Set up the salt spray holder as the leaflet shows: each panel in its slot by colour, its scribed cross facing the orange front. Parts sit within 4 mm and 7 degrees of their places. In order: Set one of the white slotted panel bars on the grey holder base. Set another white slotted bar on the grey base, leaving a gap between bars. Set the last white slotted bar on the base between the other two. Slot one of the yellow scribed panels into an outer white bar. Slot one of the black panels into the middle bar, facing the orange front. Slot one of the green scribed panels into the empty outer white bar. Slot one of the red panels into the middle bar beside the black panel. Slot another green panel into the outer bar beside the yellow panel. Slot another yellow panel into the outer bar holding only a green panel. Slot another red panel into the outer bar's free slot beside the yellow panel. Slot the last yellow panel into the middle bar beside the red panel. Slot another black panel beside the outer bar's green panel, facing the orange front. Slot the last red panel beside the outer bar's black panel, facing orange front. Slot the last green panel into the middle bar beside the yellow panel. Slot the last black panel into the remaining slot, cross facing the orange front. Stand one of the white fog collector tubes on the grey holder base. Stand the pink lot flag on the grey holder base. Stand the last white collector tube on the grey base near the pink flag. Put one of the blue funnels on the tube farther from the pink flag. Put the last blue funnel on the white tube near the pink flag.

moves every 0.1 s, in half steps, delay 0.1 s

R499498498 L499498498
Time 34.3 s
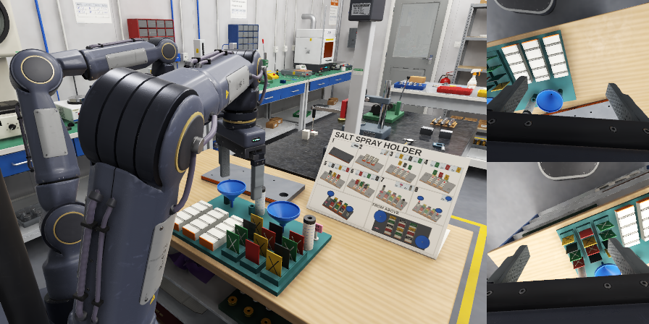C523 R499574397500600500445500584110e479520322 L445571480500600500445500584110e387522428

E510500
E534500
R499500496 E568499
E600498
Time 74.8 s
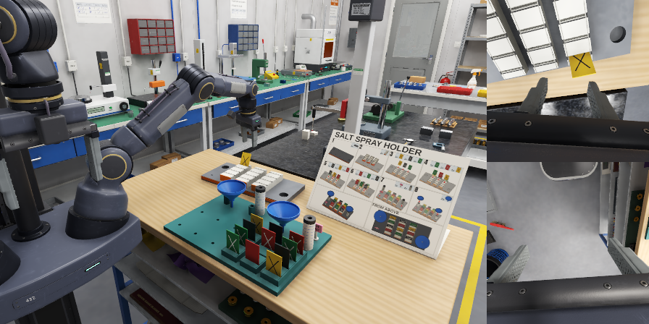C523 R431557357500600500564500577110e353502355 L507610562505599509445496584055e464536493

L496490368485590515500
L495496370483590514500
L493498369481590510500
L493498369480588507500
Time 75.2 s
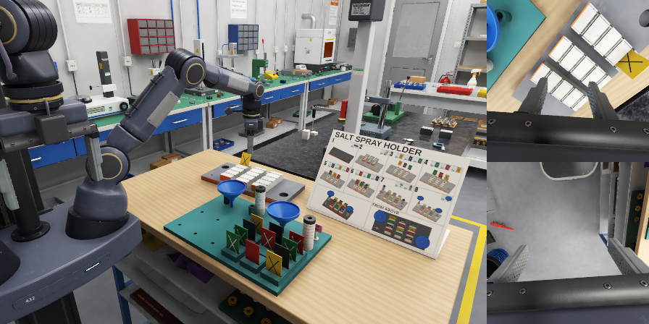C523 R431557357499600500564500577110e353502355 L507608535497600497508503600055e459524483

L491498368478586507500
L493498365475588505500
L493498369475586500500
L493498369472586496500
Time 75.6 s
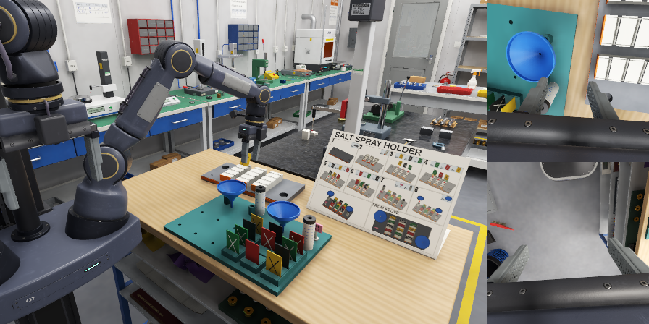C523 R431557357499600500564500577110e353502355 L506608504487598485571520568055e452517477

L492498366469588495500
L494498367467586494500
L494498372468582492500
L493500369465582488500
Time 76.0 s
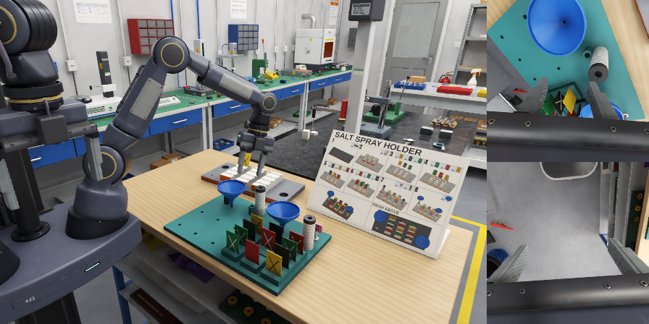C523 R431557357499600500564500577110e353502355 L505607480480595475595525516055e451515475

L492506371465580486500
L494514381463574485500e524510486
L495526395466564486500
L495540416473552488500
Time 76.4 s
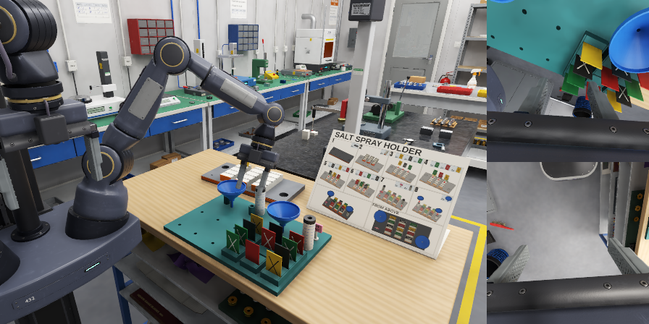C523 R431557357500600500564500577110e353502355 L504611451471589465587510452055e455517472

L496546441481536490500
L496544469488518493500
L498532487495506497500
L497516496
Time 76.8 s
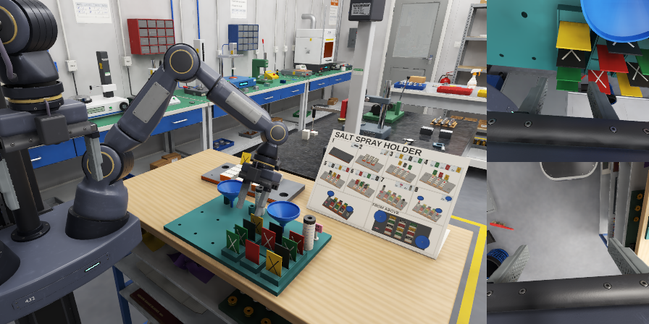C523 R431557357500600500564500577110e353502355 L504620443468587461578500437055e461521471

hold
hold
L498516499
L498536499
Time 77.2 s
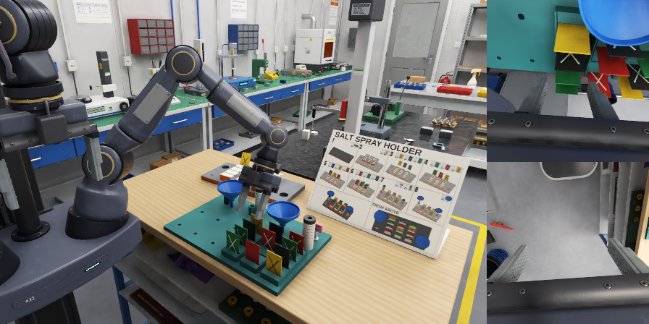C523 R431557357500600500564500577110e353502355 L504621443469587461578500437055e461521471

L498544499
L498538499
L498526499
L496516500501500498460
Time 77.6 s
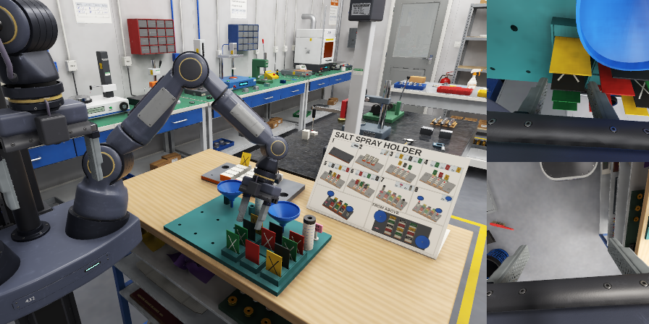C523 R431557357499600500564500577110e353502355 L504630443468587461578500437055e465525471

L497506501501500498460
L497500501500500500460
hold
L498498499500500500460
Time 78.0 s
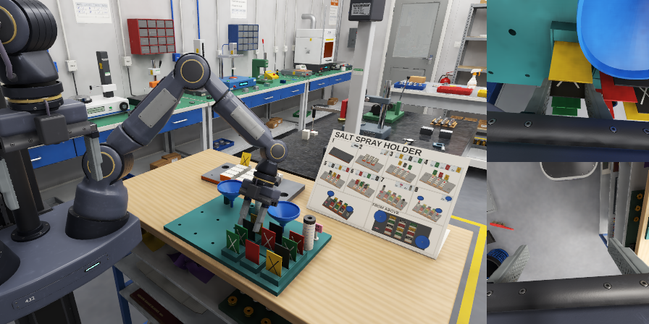C523 R431557357500600500564500577110e353502355 L504631443468587461578500437044e466526471

L498498499500500500490
L498494499500500500490
L496478500500500500490
L496456500
